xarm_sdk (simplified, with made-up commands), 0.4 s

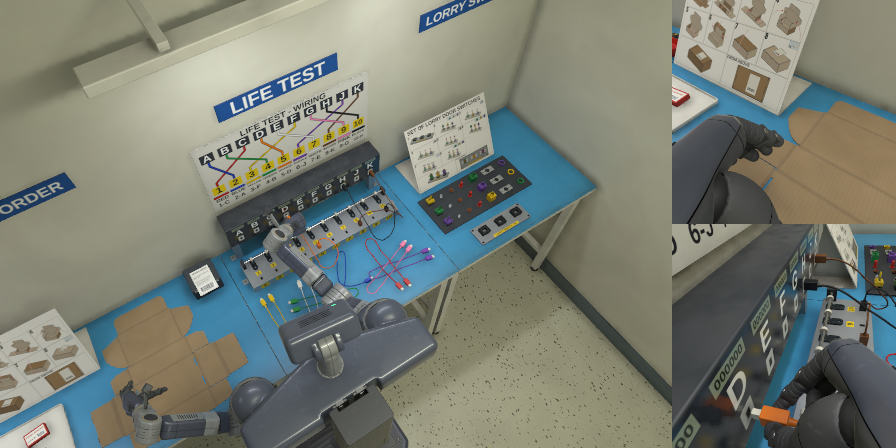R 723 -213 179, 65 -3 -76, -3 -100 1, 1, tips 15 34 124, 16 57 125, 7 45 63, -10 42 56, -22 41 51. L 408 501 180, 49 -42 -77, -65 -76 0, 96, tips 15 12 123, 21 -106 124, 4 -106 125, -13 -107 122, -28 -104 102. Base. Camera -353 154 1855, 48 -25 -84, -53 -85 -5
right.set_servo_cartesian([722.7, -213.5, 178.6, 179.2, -40.5, -1.4])
right.set_gripper_position(11)
right.move_thumb(15.2, 34.5, 123.9)
right.move_index(15.9, 56.8, 125.4)
right.move_middle(6.6, 44.7, 63.1)
right.move_ring(-9.8, 42.1, 56.1)
right.move_little(-21.8, 41.1, 51.2)
left.set_servo_cartesian([407.9, 500.5, 180.0, 179.8, -39.9, -40.1])
left.set_gripper_position(850)
left.move_thumb(15.0, 12.0, 123.1)
left.move_index(21.1, -105.7, 124.2)
left.move_middle(4.0, -106.2, 125.3)
left.move_ring(-12.6, -106.9, 121.5)
left.move_little(-28.2, -104.4, 102.2)
base.move(0.0, 0.0, 0.0)

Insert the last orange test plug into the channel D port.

right.set_servo_cartesian([725.3, -213.7, 177.7, 178.8, -40.5, -1.4])
right.set_gripper_position(3)
right.move_thumb(17.3, 50.3, 118.6)
right.move_index(19.0, 41.5, 119.0)
right.move_middle(6.6, 44.6, 62.9)
right.move_ring(-9.9, 41.6, 56.5)
right.move_little(-21.5, 41.1, 51.1)
base.move(0.0, 0.1, 0.0)
